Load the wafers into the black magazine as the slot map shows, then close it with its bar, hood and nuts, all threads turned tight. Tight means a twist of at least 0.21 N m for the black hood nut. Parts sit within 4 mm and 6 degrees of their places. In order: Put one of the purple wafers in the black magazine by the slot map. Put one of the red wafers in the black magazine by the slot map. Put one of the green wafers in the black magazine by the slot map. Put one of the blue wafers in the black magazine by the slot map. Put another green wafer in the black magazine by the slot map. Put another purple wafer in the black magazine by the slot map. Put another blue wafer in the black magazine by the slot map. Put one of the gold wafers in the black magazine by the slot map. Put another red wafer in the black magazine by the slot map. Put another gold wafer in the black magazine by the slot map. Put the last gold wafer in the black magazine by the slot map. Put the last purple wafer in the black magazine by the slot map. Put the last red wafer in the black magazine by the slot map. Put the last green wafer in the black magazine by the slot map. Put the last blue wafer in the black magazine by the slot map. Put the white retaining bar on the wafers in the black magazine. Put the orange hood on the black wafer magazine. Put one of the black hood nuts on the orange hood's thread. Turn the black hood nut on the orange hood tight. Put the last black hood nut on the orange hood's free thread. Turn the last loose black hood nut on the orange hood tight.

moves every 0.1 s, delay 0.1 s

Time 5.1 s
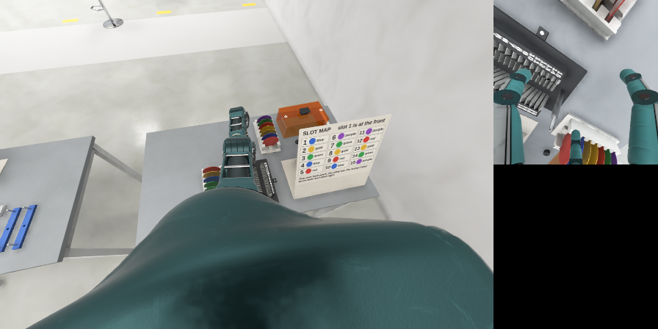C563 R493692359500600500472500596148t500416653i573542653m427542653e491610315

hold
R500497500e500497500
R500490500e500490500
R500484500e500483500
R500481500e500481500
R500485499e500484500
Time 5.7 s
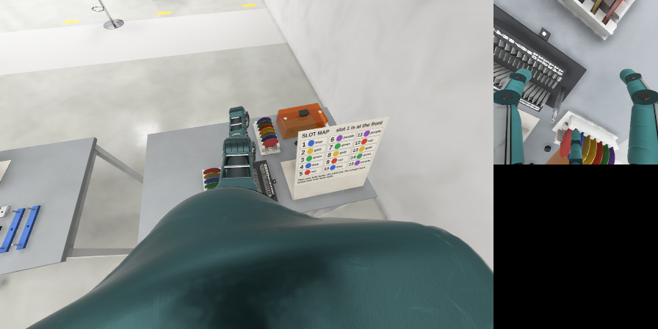C563 R493692359500600500472500596148t500416653i573542653m427542653e491610315

R500492499e500491500
Re500498500
hold
hold
hold
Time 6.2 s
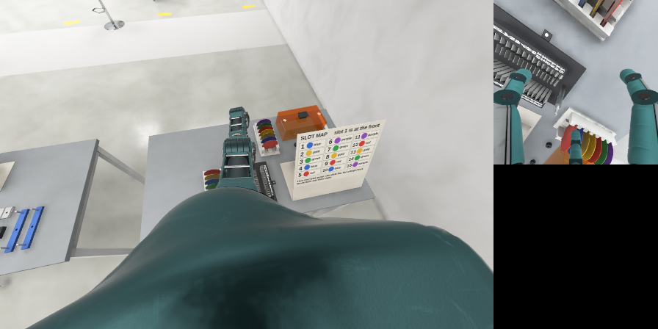C563 R493692359500600500472500596148t500416653i573542653m427542653e491610314

R493502501501509500500t500502500i498499500m502499500
R486504502502519500500t500508500i493496500m507496500
R480504501502527501500t500512500i490494500m510494500
R477505499502531501500t500511500i490494500m510494500
R475506495501533501500t500508500i491495500m509495500
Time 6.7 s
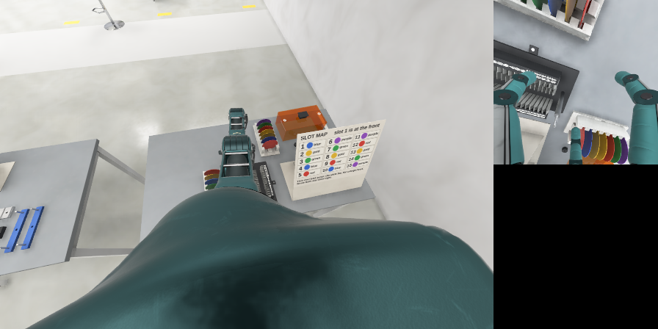C563 R487694359500600503503497600132t500425653i564537653m435537653e491609315

R474505491501534502500t500505500i491495500m509495500
R474504485500534502500t500505500i491495500m509495500
R475504478499533502500t500506500i491495500m509495500
R476503469498533501500t500507500i491495500m509495500
R479501461498533501500t500508500i490494500m510494500
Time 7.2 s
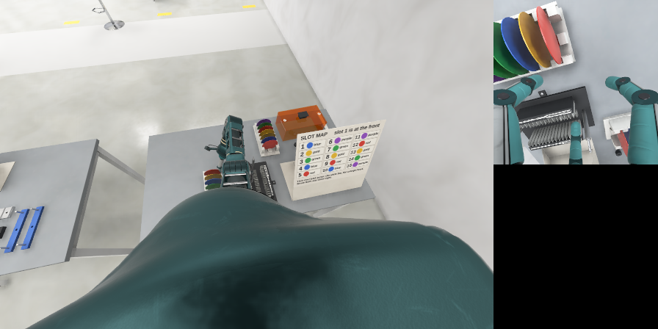C563 R473696352500600502561498580106t500435653i552530653m448530653e490624302

R483500459499533501500t500508500i490494500m510494500
R486500460501533502500t500508500i490494500m510494500
R488500461502534502500t500508500i490494500m510494500
R488500461502534502500t500508500i489494500m511494500
R488500459500534501500t500509500i489494500m511494500
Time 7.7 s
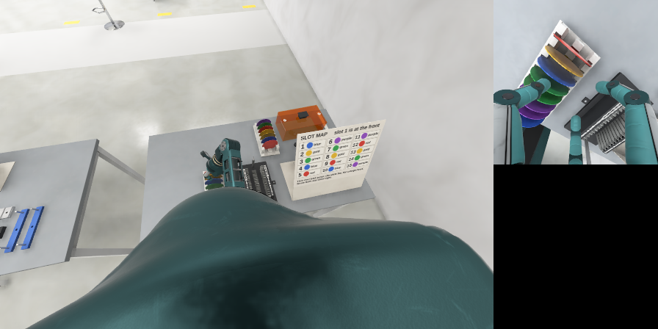C563 R463696328499600503597500523073t500449653i536521653m464521653e491644266

R488500457499533501500t500512500i489494500m511494500
R489500457498530501500t500512500i489494500m511494500
R490501461498525500500t500513500i489493500m511493500
R493503470498519500500t500513499i489494499m511494499
R496505479499513500500t500513499i494497499m506497499
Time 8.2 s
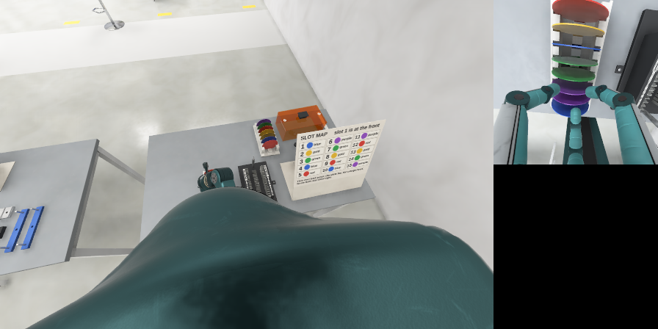C563 R458696308500600501596501473037t500467653i520512653m480512653e496647241

R498504489499506500500t500513500i496498500m504498500
Rt500506500i499499500m501499500
Rt500505497i489494495m511494495
Rt500502500i499499500m501499500
R500501500t500502500i498499499m502499499
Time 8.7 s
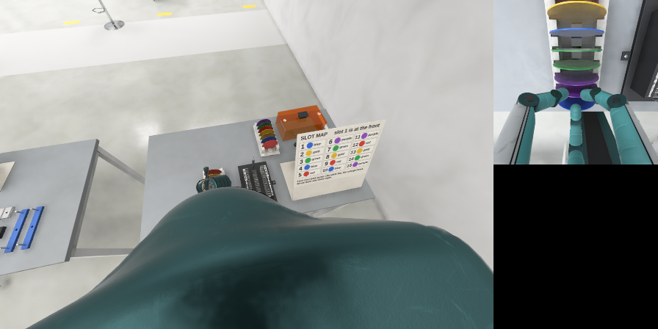C563 R457697305500600500595500468015t500479651i512507650m488507650e498646237

R501506499t500498501i502501502m498501502
R503510497t500504500i498499501m502499501
R503512498
R501512500t500504501i497498501m503498501
R500508500t500504500i496498500m504498500
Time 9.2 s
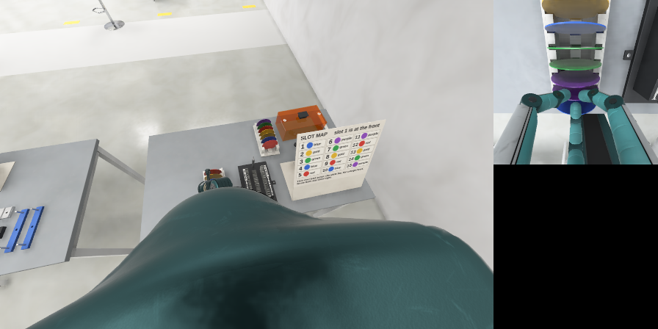C563 R458702304500600500595500468014t500482652i512507652m488507652e498646236

Rt500504500i496498500m504497500
Rt500505500i495497500m505497500
R500497500t500504501i497499500m501500500
R500484500t500504500i500500499
R500469500t500505500i500500499
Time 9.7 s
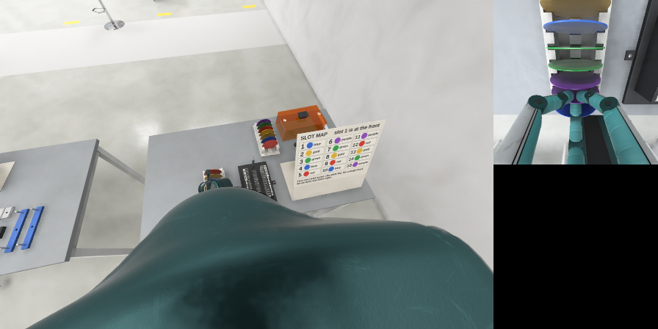C563 R458700304500600500595500468005t500488653i509505653m490506654e498646236

R500454501t500506500
R500447501t500505500
R500453500t500502499i495497498m506496497
R500467499t500505496i490494494m513493493
R500483500499500499500t500509493i485491490m518490489
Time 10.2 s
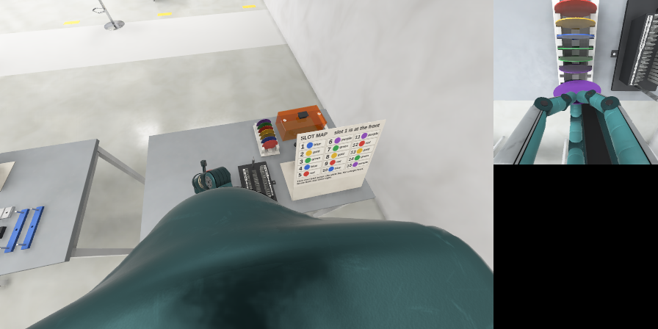C563 R458677304499600501595501468001t500492653i508504652m491505653e496647241

Rt500510493
Rt500511494m517491489
R500500499t500510495i487493492
R501500501m516491490
R510499510
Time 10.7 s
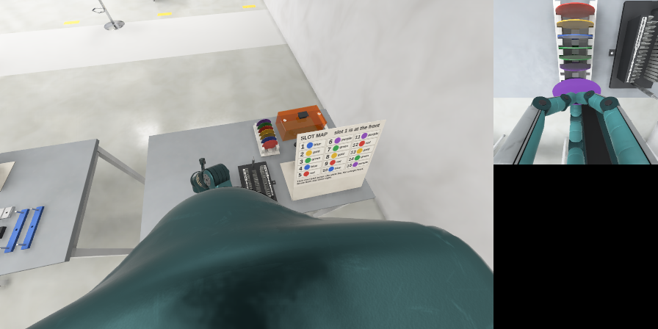C563 R458676304500600500595500468000t500493651i507504651m492505653e496647242

R521497520
R532496531499501500500
R540495539498501500500
R544494543498500500500
R545494544498500499500
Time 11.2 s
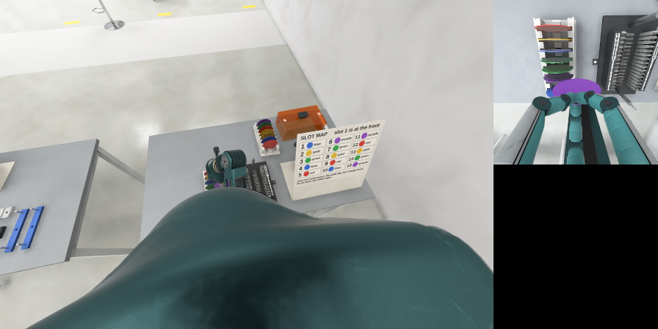C563 R476674321500600498595500467000t500493652i507504651m492505653e495646258

R544495543
R544494543499501499500
R545495542498501499500
R544497542
R539507537499500499500
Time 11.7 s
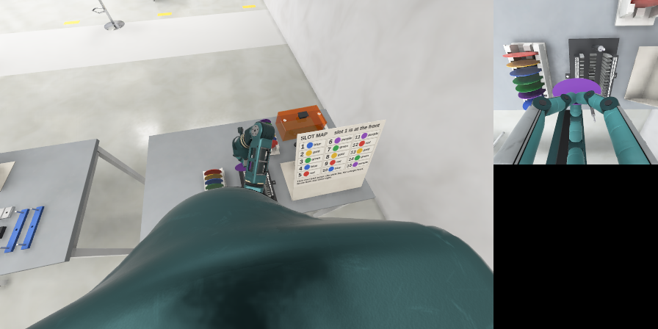C563 R500672344500600494594498467000t500493652i507504651m492505653e503638282

R531519530
R517532517500501499500
R505540505
R499541499501500499500i487494492
R498537498i487494492m516490489
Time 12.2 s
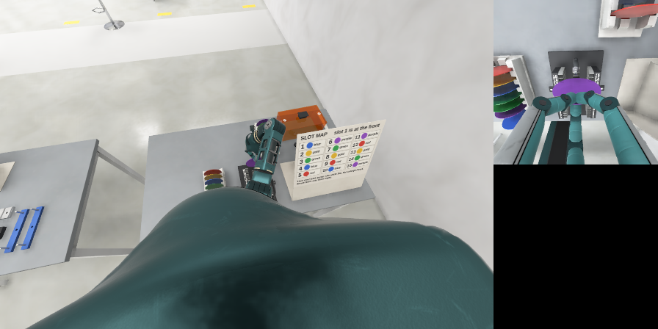C563 R509686352501600493594497466000t500493652i507504651m492505653e507634287

R499532499i487494492
R500527500i487494492
R500523500i487494493m516490490
R500519500i487494493
R500511500i487494493
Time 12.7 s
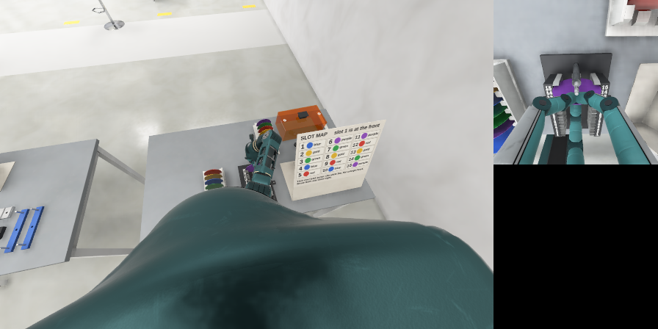C563 R508702352501600493594497466000t500493652i507504651m492505653e507635287

Rt499510494i487494492m517490489
Rt499510494i487494492m516490489
Rt499510494i487494492m516490489
Rt499508496i490496494m512492492
Rt500503499i496499498m504497498
Rt500499500i501500500m499500500
Rt500499500i501501500
Rt500498500i502501500m499501500
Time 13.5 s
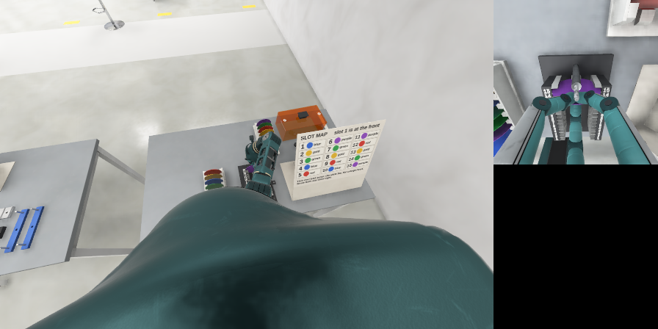C563 R509703352501600494594497466002t500492652i507504652m490506653e507635287

Rt500498500i502501500m499501500
Rt500494500i505503500m496503499
Rt500491500i507504500m493504499
Rm495503499
hold
R500498500i502501501
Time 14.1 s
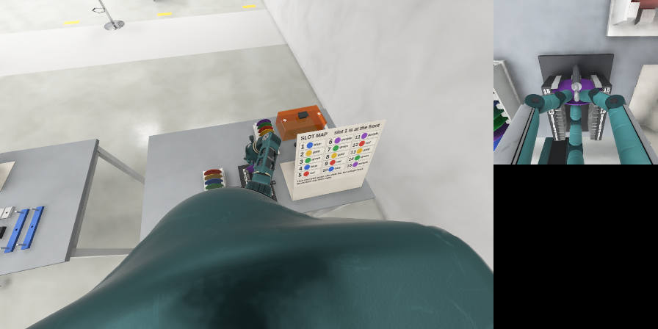C563 R509703352501600494594497466017t500483652i514508652m484509652e507635287

R499487500
R496475498
R484472490
R469477482501500500500
R456487476501499500500
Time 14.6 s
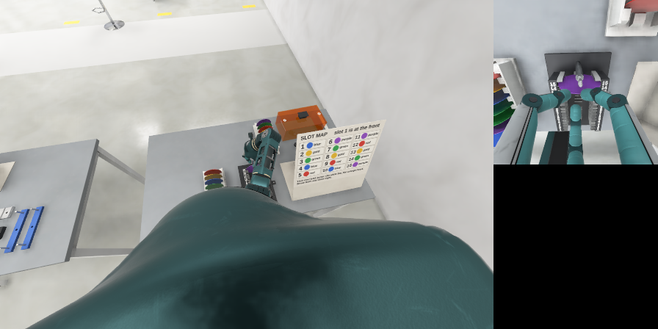C563 R506695350501600494594497466020t500482652i516509653m484509652e505636284

R448494474501499501500
R443498479502499501500
R441499487
R441500498501500501500
R442501506502499501500
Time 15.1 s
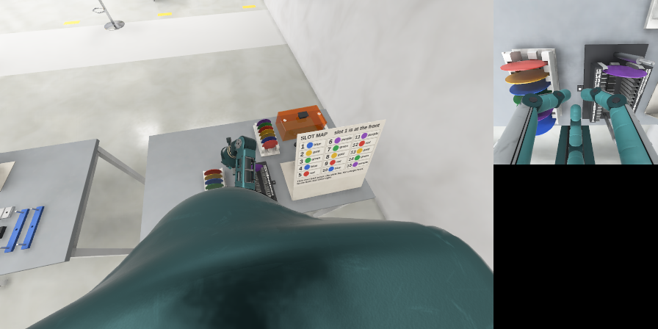C563 R475691340501600497594498467020t500482652i516509653m484509652e493643271

R445504512502499501500
R450509513
R466515510501500501500
R483517505
R494512502
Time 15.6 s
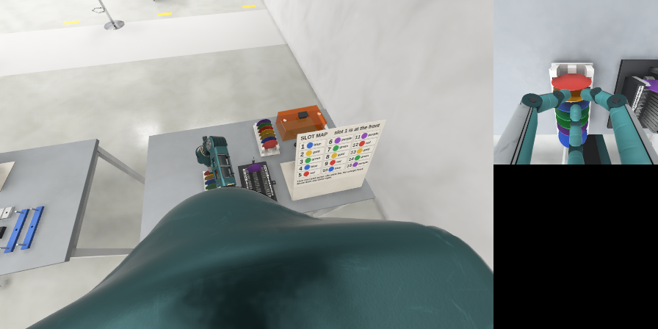C563 R452695344501600499595499468020t500482652i516509653m484509652e486640276

R499504501501500501500
R501500500
hold
R500501500t500502501i497498500m502499501
R501507500t500504501i495497500m503498501
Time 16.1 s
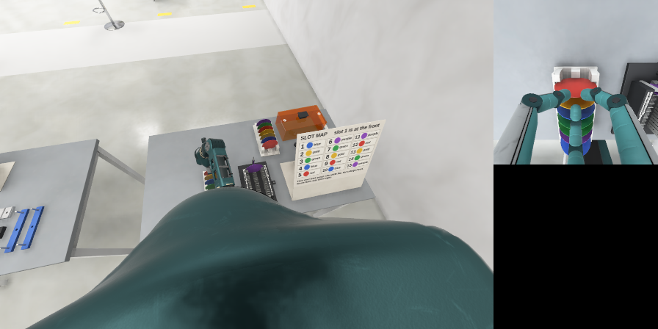C563 R450698345500600500595500468020t500482652i516509653m484509652e485640276

R501512499t500504500m504498500
R501512499t500506500i495497500m505497500
R501508499t500506500i495497500m505497500
R501504499t500505500i495497500m505497500
R500502500t500506500i495497500m505497500
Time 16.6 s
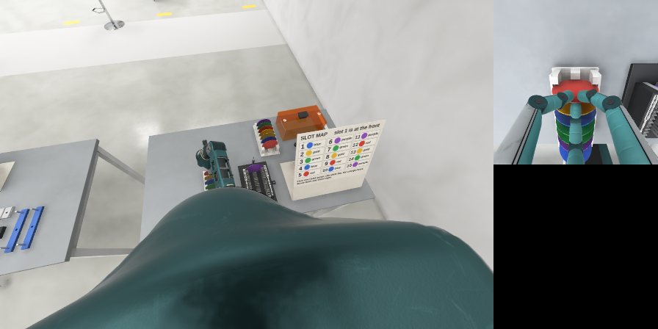C563 R450702344500600500595500468006t500489653i509505653m489506653e486640276

Ri497498499m502499499
R500498500t500505498i494496496m507496496
R500485499t500508494i488493491m513493491
R500469500t500511492i485491489m516491489
R500454500
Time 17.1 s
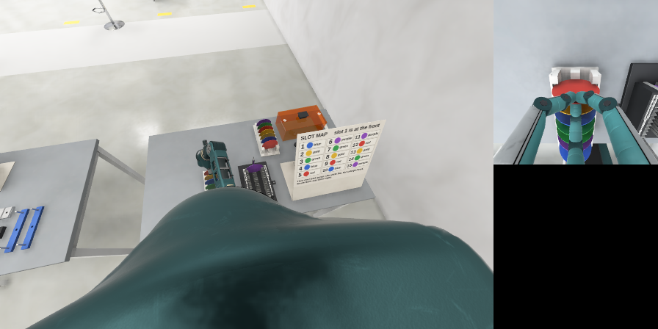C563 R450698344500600500595500468000t500493652i506504652m491505652e486641275

R500447500
R500453500
R500466500
R500482501
hold
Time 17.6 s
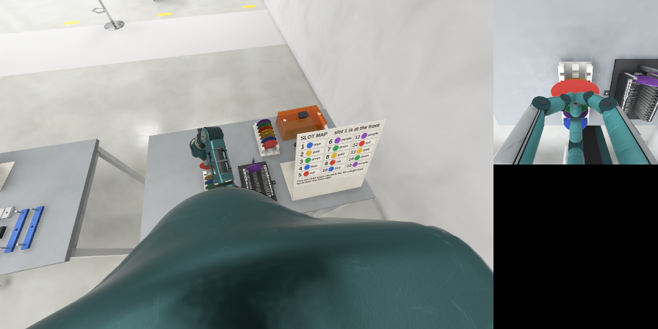C563 R450677344500600501595500468000t500493651i506503652m492505652e485639278

hold
hold
R512499495500500499500
R526497490500500497500
R540496484500500494500
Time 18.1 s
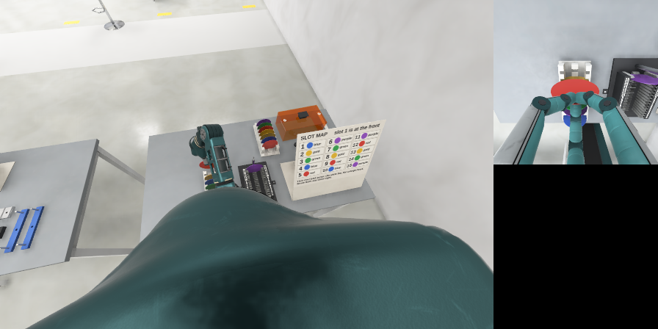C563 R454675343501600500595499468000t500493651i506503652m492505652e487640276

R549496481501500492500
R554496479501500490500
R555495479501500489500
R555495479502500489500
R555496478503500489500
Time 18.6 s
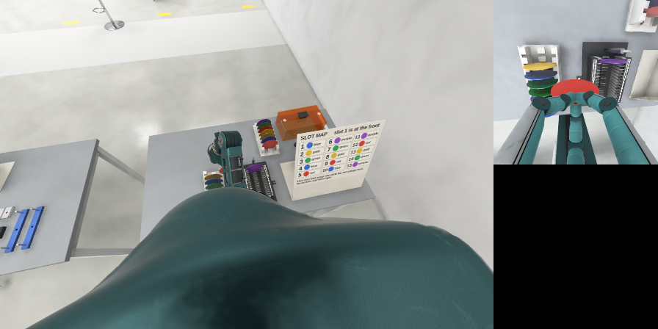C563 R478673334515599502594487468000t500493651i506503652m492505652e492643268

R556497478505500489500
R554500479505500489500
R545512483499501491500
R533524488494501494500
R517536495494500497500
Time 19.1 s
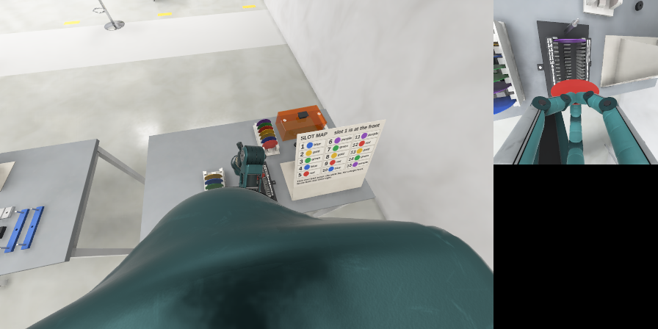C563 R508675323532594506590471466000t500493651i506503652m492505652e496646256

R505542499
R500539500
R499533499
R500528499
R500525500
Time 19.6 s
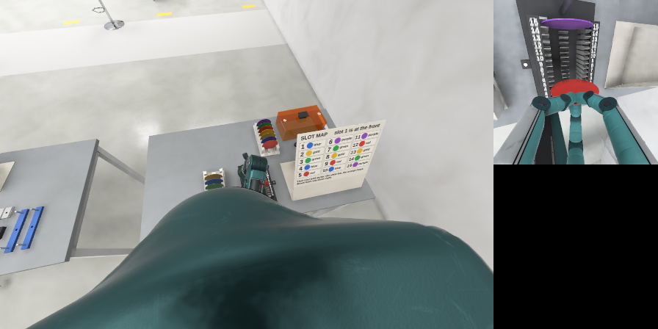C563 R511693322534594502589468467000t500493651i506503652m492505652e496647251

R500522500
R500518500
R500510500
R500503500
hold
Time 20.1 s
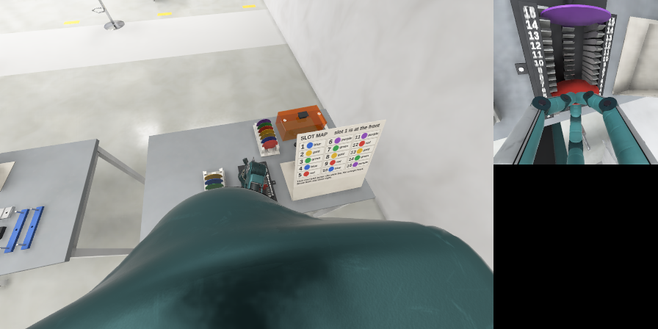C563 R511704322534594503589468467000t500493651i506503652m492505652e496647249

hold
Rt500508495i488493492m513493492
Rt500500498i497498496m505497496
Rt500492501i506504500m496502500
Rt500489501i510506501m493504500
Rt500489502i511506502m492504501
